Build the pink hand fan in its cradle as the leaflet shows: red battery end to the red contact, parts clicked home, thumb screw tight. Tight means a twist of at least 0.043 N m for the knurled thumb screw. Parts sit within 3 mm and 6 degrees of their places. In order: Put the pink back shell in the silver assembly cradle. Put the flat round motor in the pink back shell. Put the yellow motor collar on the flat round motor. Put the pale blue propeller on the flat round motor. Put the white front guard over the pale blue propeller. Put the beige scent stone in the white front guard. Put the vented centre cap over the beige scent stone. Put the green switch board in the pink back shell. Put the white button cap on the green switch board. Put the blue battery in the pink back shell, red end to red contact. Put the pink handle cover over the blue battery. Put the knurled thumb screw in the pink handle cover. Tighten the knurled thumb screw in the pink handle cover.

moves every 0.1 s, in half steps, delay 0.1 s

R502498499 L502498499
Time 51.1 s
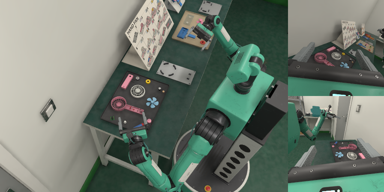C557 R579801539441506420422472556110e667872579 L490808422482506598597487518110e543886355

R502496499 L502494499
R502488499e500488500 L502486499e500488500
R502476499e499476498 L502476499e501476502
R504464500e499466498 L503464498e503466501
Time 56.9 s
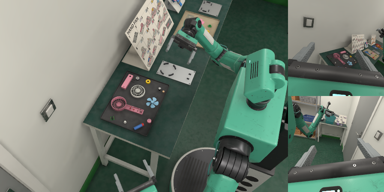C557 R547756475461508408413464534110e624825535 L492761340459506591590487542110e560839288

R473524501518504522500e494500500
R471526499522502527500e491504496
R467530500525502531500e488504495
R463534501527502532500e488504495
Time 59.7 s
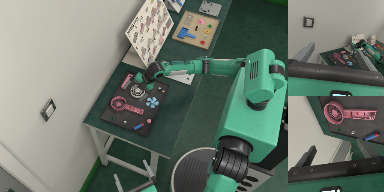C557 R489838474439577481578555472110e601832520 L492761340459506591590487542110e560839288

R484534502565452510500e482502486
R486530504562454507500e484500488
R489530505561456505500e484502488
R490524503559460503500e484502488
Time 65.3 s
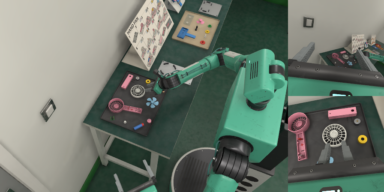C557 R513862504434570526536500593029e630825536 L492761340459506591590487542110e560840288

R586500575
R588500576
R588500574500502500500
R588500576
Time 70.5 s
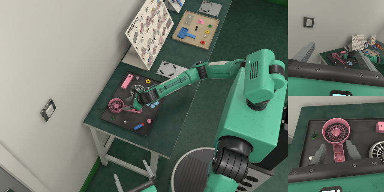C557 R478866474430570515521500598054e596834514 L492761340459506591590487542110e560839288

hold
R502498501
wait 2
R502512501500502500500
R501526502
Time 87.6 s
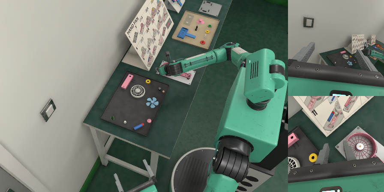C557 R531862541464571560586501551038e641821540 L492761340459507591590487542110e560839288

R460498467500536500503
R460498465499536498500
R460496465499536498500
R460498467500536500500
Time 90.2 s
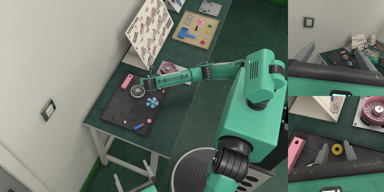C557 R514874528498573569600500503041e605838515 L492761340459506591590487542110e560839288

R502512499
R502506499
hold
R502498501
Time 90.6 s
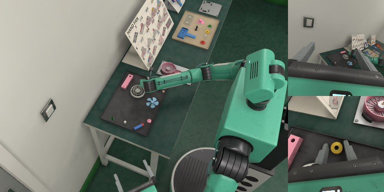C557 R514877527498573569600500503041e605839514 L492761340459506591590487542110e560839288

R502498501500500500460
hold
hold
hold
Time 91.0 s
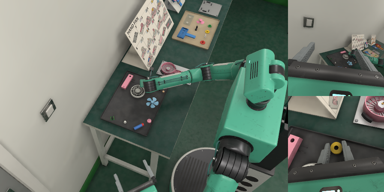C557 R514877527498573569600500503031e605839514 L492761340459506591590487542110e560839288

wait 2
R502474501
R505450503
R518430514500494500500
R534428526500484500500
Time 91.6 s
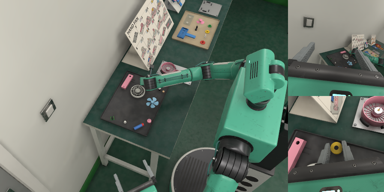C557 R514871528497573569600500504031e605837515 L492761340459506591590487542110e560839288

R552446542500474500500
R565476549500468500500
R570494554500466500500
R568500554500466500500e614458557
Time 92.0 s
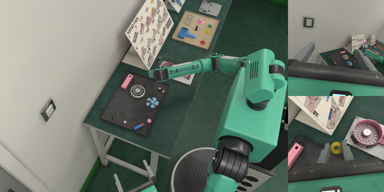C557 R523861535485572567598500521031e619832528 L492761340459506591590487542110e560839288

R568500554500464500500e618446554
R569500550498464501500
R567506549498466501500
R561514544500470500500
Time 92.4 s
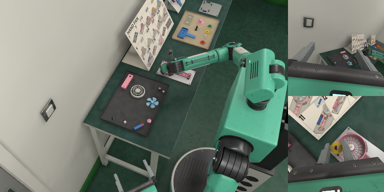C557 R539861548466572560587501548031e644820540 L492761340459506591590487542110e560839288

R541526529500480500500
R520534513500490500500
R507524502
hold
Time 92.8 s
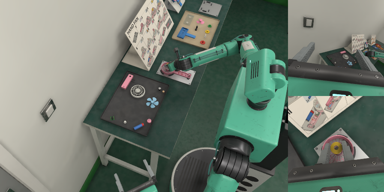C557 R546867553459572556581501559031e657809545 L492761340459506591590487542110e560839288

R502500499
hold
hold
R501500498
R503504497
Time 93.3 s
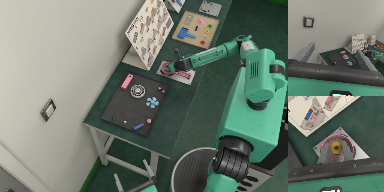C557 R546868553459572556581501559031e657809545 L492761340459507591590487542110e560839288

R503510497
R502512499
R502514499
R502514499
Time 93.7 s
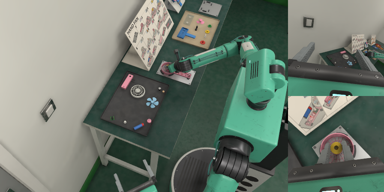C557 R546870553459572556581500559031e657810544 L492761340459507591590487542110e560839288

R501512498
R501510498
R502508499
R502506501
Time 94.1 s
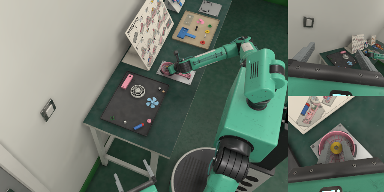C557 R546873553459572556581500559031e657812543 L492761340459507591590487542110e560839288

R502504499
hold
hold
R502508499
R501512502
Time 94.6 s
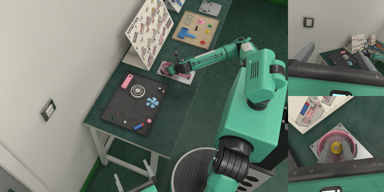C557 R546874553459572556581500559031e657812543 L492761340459506591590487542110e560839288

R501516502
R501520502
R501522502
R501520502
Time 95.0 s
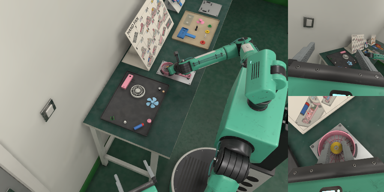C557 R546874553458571557581500559031e657813543 L492761339459506591590487542110e560839288

R502510501
R502500499
R502496499
R502494499
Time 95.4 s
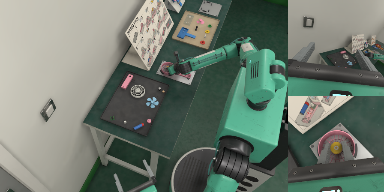C557 R546874553459572556581500559031e657813543 L492762340459507591590487542110e560839288

hold
R502494499
hold
hold
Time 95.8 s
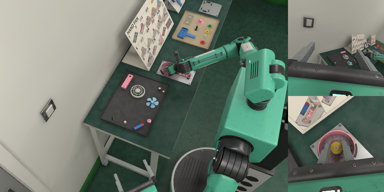C557 R546873553459572556581501559031e657812543 L492761340459506591590487542110e560839288

R502502499
R502504499500498500511
hold
hold
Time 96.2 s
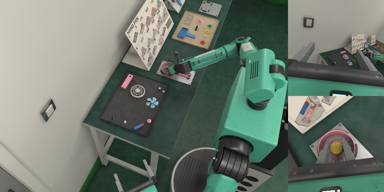C557 R546874553459572555580500559042e657812543 L492761340459507591590487542110e560839288

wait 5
R501498498
hold
hold
hold
R499474498
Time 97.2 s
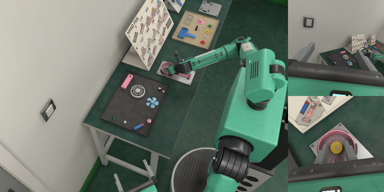C557 R546874553459572555580500560042e657812543 L492761340459507591590487542110e560839288

R498448492
R486438464500502500500
R474448434498504499500
R462466411498504499500
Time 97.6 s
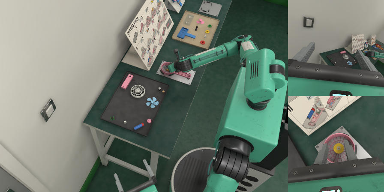C557 R545866550459572555581501559042e656810545 L492761340459507591590487542110e560839288

R458488402499504498500
R458498397500504500500
R458498397498504501500
R458496397498504499500e421566442
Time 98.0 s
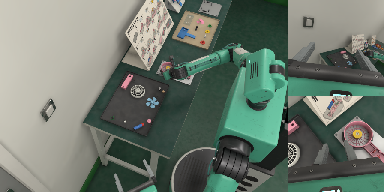C557 R537862530461573556582500557042e643823538 L492761340459507591590487542110e560839288

R458498397499504498500
R458500397499504498500
R457498400498504501500
R459500399498504501500
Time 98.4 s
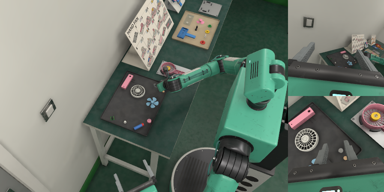C557 R528862508464574556584500554042e626836525 L492761340459507591590487542110e560839288

R462504404498504499500
R474518432
R487530466
R497524490
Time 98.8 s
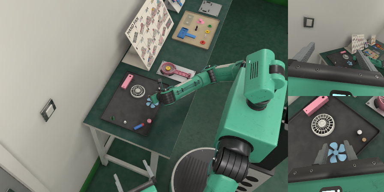C557 R519863489466576556585500552042e611842512 L492762339459506591590487542110e560839288

hold
R504500501
hold
hold
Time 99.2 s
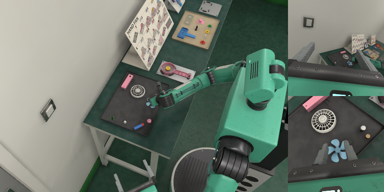C557 R519867487466576556585500552042e611843510 L492761340459506591590487542110e560839288

hold
hold
R501498504
hold
hold
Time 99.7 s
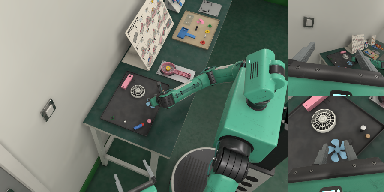C557 R519867487466576556585500552042e611843511 L492761340459506591590487542110e560839288

hold
R502518499
R502538499
R504542499
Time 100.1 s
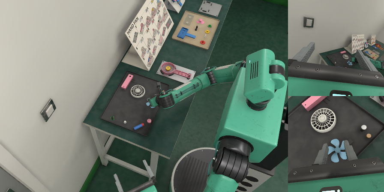C557 R519869487466576556585500552042e612843510 L492761340459506591590487542110e560839288

R502534499
R502522499
R502512501
hold
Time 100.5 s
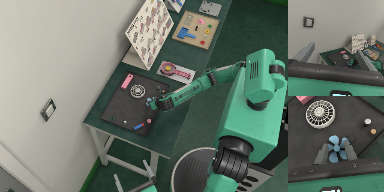C557 R519876487466576556585500552042e613845509 L492761340459506591590487542110e560839288

hold
R502498499500500500460
R502498499500500500460
R502498499500500500462
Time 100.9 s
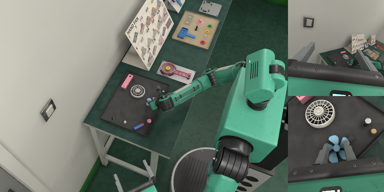C557 R519876487466576556585500552027e614845509 L492761340459506591590487542110e560839288

hold
hold
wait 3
R503478503
R504452507
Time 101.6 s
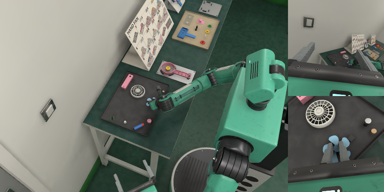C557 R519876487466576556585500552017e613845509 L492761340459506591590487542110e560839288

R510432522501498502500
R519428541501494502500
R529446565500490500500e540472556
R536472583500488500500e562468562
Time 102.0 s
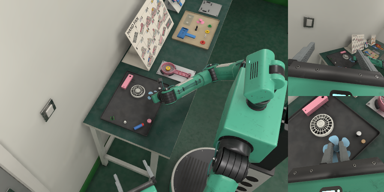C557 R521864491464575555584500554017e614841515 L492761340459506591590487542110e560839288

R541490593500488500500
R541498595500486500500
R541500593500486500500
R541500593500486500500
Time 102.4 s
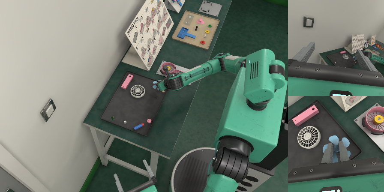C557 R529860513459575551578500563017e630833529 L492761340459506591590487542110e560840288

R541500593500486500500
R541500593500486500500
R540498591501486502500
R541500593500486500500
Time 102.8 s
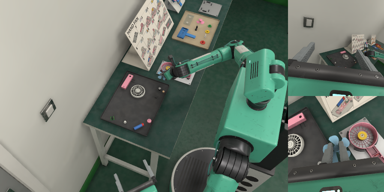C557 R537860532454575547571500570017e647817542 L492761340459506591590487542110e560840288

R540502591500486500500
R539506585498486501500
R527520557
R513530527500496500500
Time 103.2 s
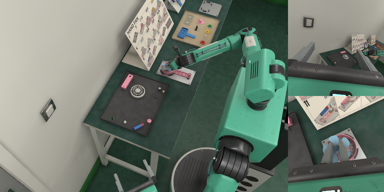C557 R545861551449575542564501577017e660799549 L492761340459506591590487542110e560840288

R506524507
hold
hold
hold
hold
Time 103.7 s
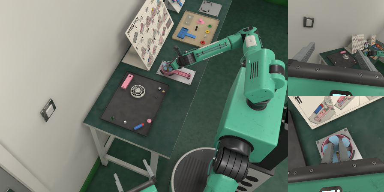C557 R546866553449575541563501578017e662798549 L492761340459507591590487542110e560839288

hold
R499498498
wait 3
R501500498
R499504498
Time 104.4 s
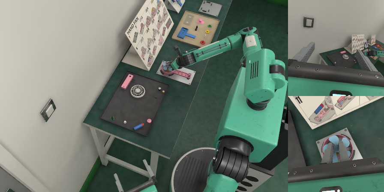C557 R546866553449575541563500578017e661798549 L492761340459507591590487542110e560839288

R499508498501498502500
R502510499
R504510499500500500500
R501510498
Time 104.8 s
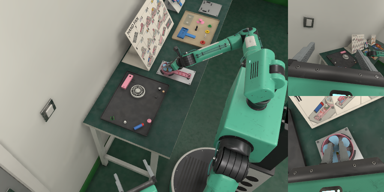C557 R546868553448575541562501578017e662799549 L492761340459507591590487542110e560839288

R499508498
R502508499
hold
hold
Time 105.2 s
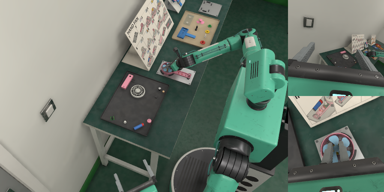C557 R546869552448575541562501578017e661800548 L492761340459507591590487542110e560839288

hold
R502506499
R500512500
R500516500
R500522500e497522490
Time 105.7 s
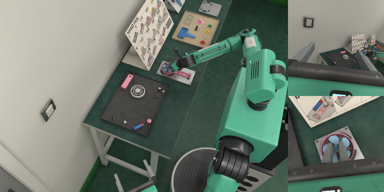C557 R546869552447574541562501578017e661801548 L492761340459506591590487542110e560839288

hold
R500520500
R502510499
R502500499
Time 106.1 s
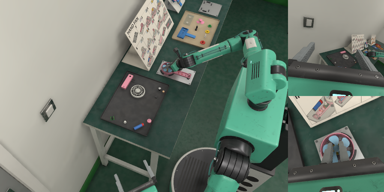C557 R546870552447574542562500578017e662802547 L492761340459506591590487542110e560839288

R501494498
R501492498
hold
hold
